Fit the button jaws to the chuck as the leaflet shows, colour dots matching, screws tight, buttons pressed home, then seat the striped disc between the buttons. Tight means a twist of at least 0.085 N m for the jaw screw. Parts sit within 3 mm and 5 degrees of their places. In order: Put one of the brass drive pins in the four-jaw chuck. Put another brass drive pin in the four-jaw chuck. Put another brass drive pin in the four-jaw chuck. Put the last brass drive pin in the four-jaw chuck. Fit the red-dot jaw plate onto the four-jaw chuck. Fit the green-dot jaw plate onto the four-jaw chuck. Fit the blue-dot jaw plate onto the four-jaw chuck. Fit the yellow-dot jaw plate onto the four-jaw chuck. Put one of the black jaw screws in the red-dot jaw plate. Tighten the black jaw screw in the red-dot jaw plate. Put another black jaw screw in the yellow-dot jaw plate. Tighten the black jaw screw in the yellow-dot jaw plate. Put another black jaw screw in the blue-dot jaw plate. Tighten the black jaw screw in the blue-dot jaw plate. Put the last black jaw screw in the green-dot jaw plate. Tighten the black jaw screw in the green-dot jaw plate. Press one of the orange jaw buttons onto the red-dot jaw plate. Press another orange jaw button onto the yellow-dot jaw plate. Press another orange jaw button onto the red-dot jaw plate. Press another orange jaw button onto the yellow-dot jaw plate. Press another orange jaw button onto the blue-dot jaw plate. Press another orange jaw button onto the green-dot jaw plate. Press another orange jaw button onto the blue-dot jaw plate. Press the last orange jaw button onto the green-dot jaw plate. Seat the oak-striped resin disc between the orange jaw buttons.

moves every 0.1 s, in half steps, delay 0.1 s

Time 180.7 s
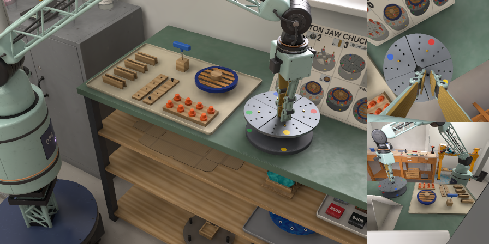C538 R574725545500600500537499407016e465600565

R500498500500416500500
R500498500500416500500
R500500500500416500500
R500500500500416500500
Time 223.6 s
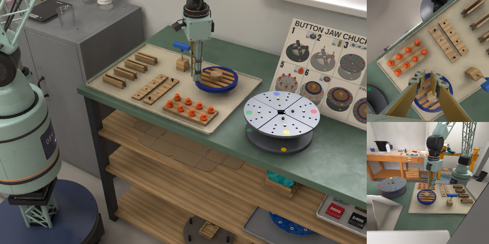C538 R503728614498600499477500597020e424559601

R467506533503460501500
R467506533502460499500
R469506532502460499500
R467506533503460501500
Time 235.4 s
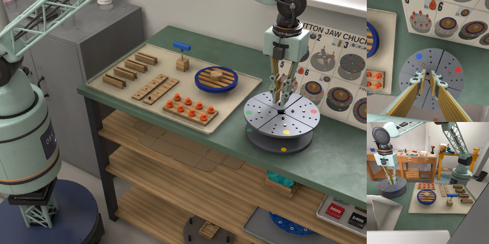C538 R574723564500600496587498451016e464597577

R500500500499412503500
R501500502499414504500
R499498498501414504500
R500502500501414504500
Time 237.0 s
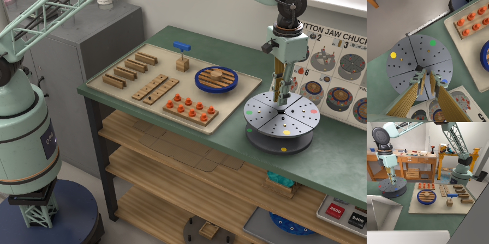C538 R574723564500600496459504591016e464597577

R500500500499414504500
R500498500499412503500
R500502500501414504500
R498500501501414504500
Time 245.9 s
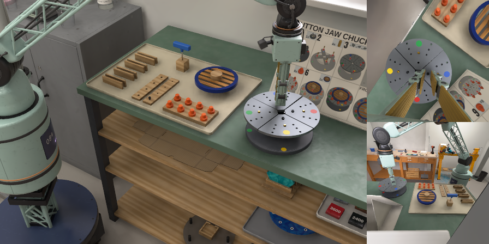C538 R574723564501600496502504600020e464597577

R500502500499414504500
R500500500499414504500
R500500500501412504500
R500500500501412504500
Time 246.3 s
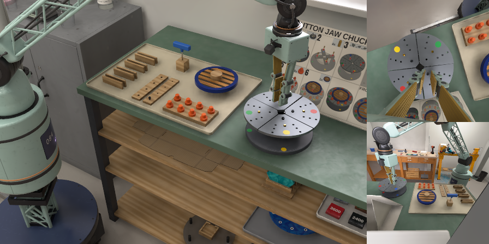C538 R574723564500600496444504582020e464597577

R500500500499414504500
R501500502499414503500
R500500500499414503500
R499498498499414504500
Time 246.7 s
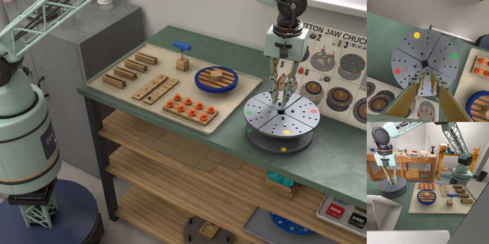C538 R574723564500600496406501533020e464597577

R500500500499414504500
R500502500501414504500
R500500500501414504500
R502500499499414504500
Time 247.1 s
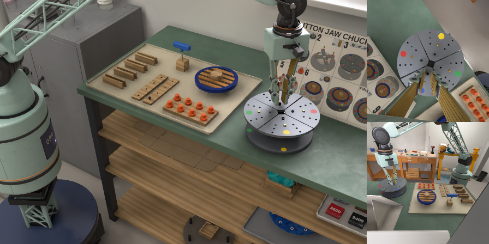C538 R574723564500600496404499472020e464597577

R500500500499414504500
R500500500499414503500
R500500500501414502500
R500500500501422504500
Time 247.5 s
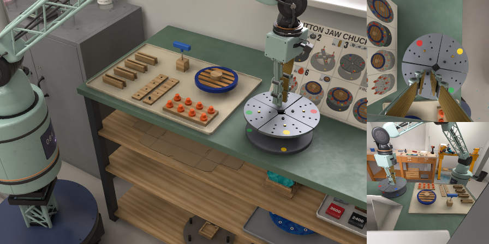C538 R574723564500600495438496421020e464597577

R500500500501452502500
R500502500500482500500
hold
hold
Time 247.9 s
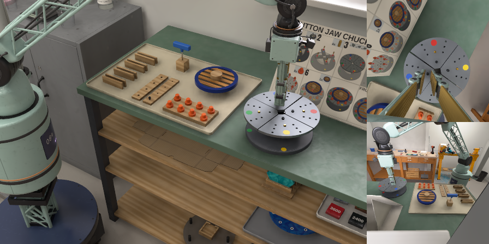C538 R574723564500600496471496404020e464597577

R500504500503502501500
R499506498504500501500
R501508497507500502500
R500506500
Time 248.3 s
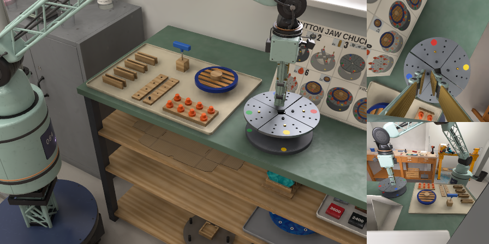C538 R574724564500600497471497404020e464597576

R502504499
R500500500502500499500
hold
hold
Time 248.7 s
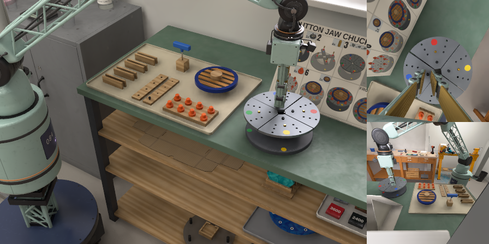C538 R574725564499600499471499404020e465598575

R501500502500500500480
hold
R500500500
hold
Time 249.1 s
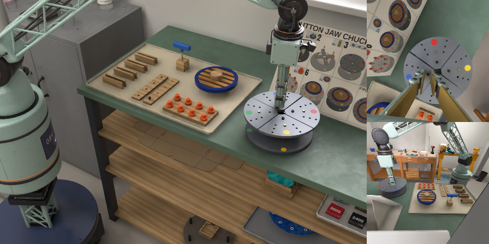C538 R574724564500600500471500404012e465598575

hold
hold
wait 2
R500500500500506500500
R500500500500534500500
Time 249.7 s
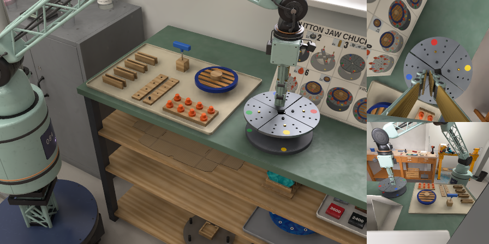C538 R574724564500600500471500404008e465598575

R500502500500566500500
R500502500500584500500
R500502500500588500500
R500502500500588500500
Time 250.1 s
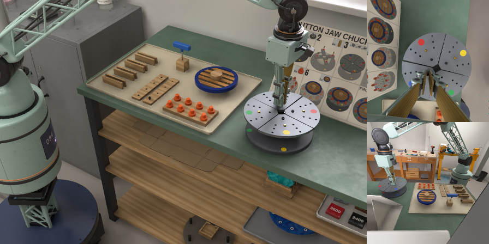C538 R574725564499600500431500428008e465598575

R500502500500588500500
R500502500500586500500
R500502500500586500500
R500502500500586500500
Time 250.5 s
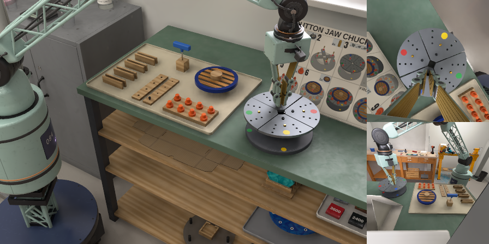C538 R574725564500600500402500482008e465598575

R500502500500588500500
R500502500500586500500
R500502500500586500500
R500502500500586500500
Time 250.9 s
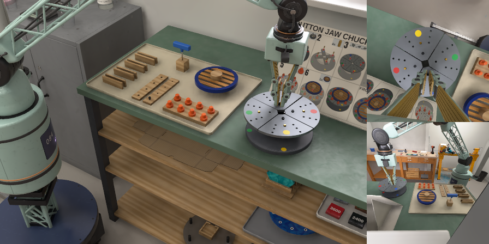C538 R574725564500600500410500543008e465598575

R500502500500588500500
R500502500500586500500
R500502500500584500500
R500502500500584500500
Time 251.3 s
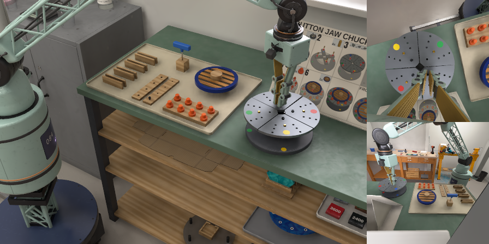C538 R574725564500600500452500588007e464598575

R500502500500584500500
R500502500500584500500
R500502500500584500500
R500502500500584500500
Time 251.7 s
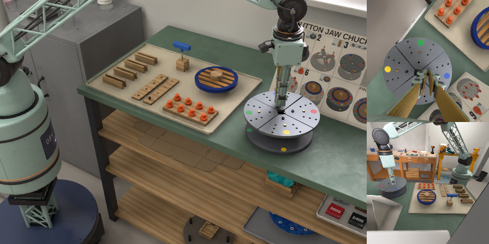C538 R574725564500600500511500599007e464598575

R500502500500584500500
R500502500500584500500
R500502500500584500500
R500502500500584500500
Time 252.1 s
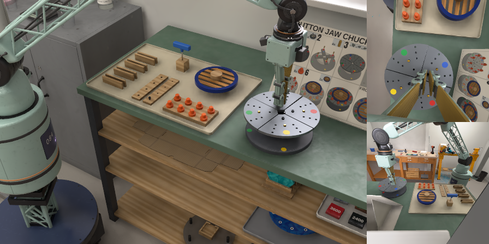C538 R574725564500600500565500576007e465598575

R500502500500582500500
R500502500500582500500
R500502500500584500500
R500502500500584500500
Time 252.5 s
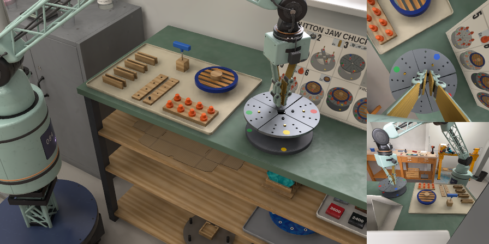C538 R574725564500600500597500526007e465598575

R500502500500584500500
R500502500500584500500
R500502500500582500500
R500502500500582500500
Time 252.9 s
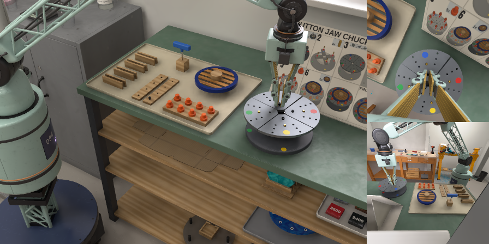C538 R574725564500600500594500466007e465598575

R500502500500584500500
R500502500500584500500
R500502500498584501500
R500502500500584500500
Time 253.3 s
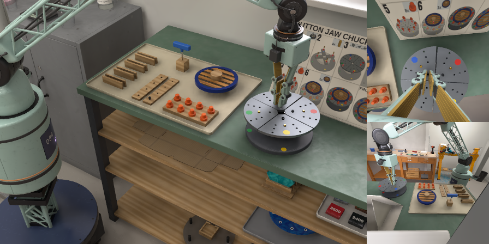C538 R574725564500600500559500419007e465598575

R500502500500586500500
R500502500500562500500
R500502500500528500500
hold
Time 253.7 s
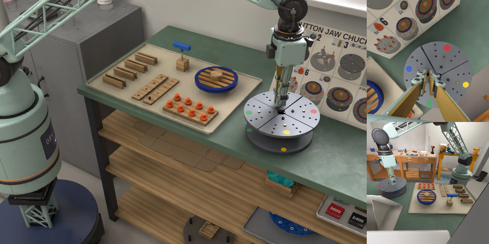C538 R574725564499600500512500401007e465598575

R500502500500500500500
hold
hold
R500502500500498500510
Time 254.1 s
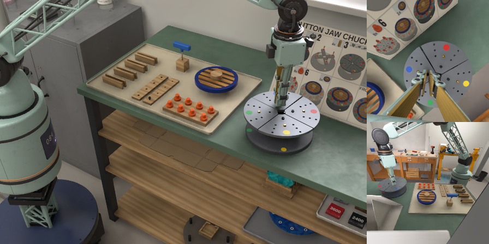C538 R574725564500600500511500401007e465598575

R500502500500498500508
hold
hold
hold
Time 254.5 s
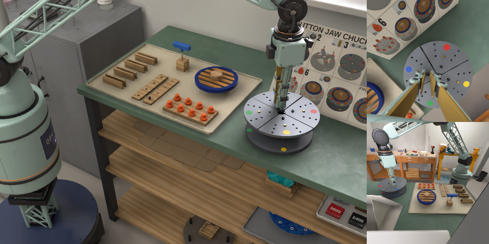C538 R574725564500600500512500401016e465599575

R500500500500476500500
R500500500500442500500
R500500500500418500500
R500498500500414500500
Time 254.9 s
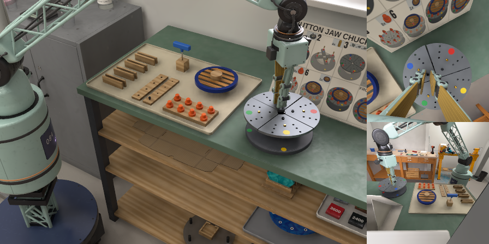C538 R574725564500600500537500407016e465598575

R500498500500416500500
R500498500500416500500
R500500500500416500500
R500500500500416500500
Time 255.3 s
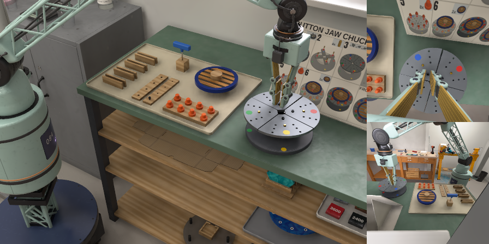C538 R574725564500600500584500445016e465598575

R500500500500416500500
R500500500500418500500
R500502500500418500500
R500502500500416500500
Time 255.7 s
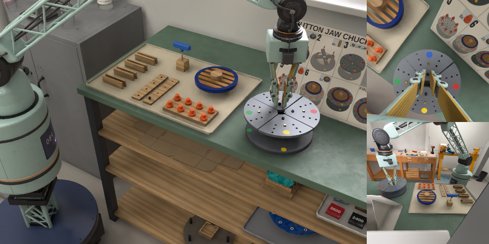C538 R574725564500600500600500502016e464598575

R500500500500416500500
R500500500500416500500
R500500500500418500500
R500500500500418500500
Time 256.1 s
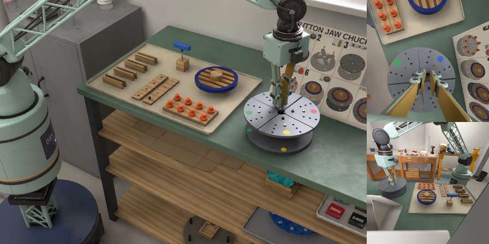C538 R574725564501600500581500559016e464598575

R500500500500416500500
R500500500500416500500
R500500500500416500500
R500500500500418500500
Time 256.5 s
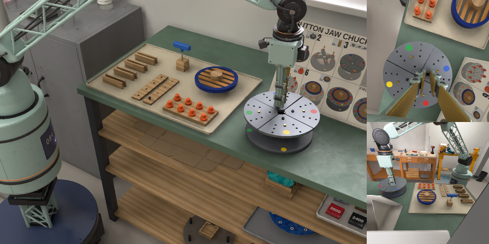C538 R574725564501600500534499594016e464598575

R500500500500416500500
R500500500500416500500
R500500500498414501500
R500500500498414501500
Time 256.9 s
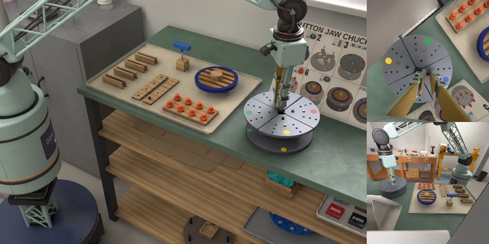C538 R574725564500600501474499597016e464598574

R500500500500414500500
R500500500500412500500
R500500500500412500500
R500500500500414500500
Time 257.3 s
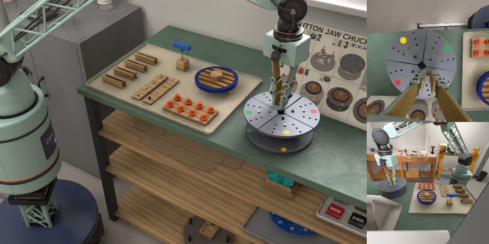C538 R574725564500600500422500563016e465598575

R499500498500414500500
R500498500500414500500
R501500502500414500500
R500500500500414500500
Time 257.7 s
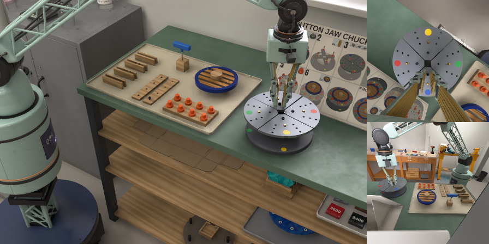C538 R574725564500600500400500506016e465598575

R500500500500412500500
R500500500500414500500
R500500500500414500500
R500500500500414500500
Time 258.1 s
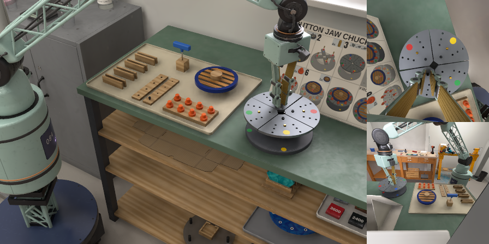C538 R574725564500600500416500446016e465598575

R500500500500412500500
R500500500500412500500
R500500500500432500500
R500500500500466500500
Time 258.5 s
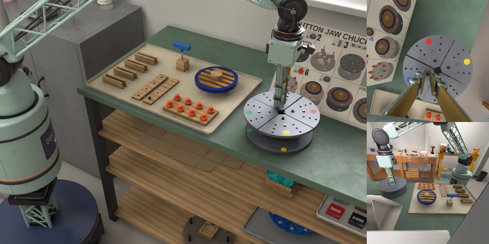C538 R574725564500600500463500407016e465598575

hold
R500500500500500500500
hold
hold
R500500500500500500484
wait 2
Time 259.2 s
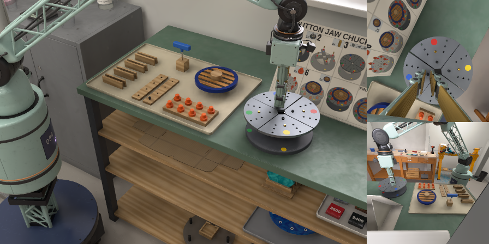C538 R574725564500600500471500404015e465598575

hold
hold
hold
R500500500500520500500
R500500500500552500500
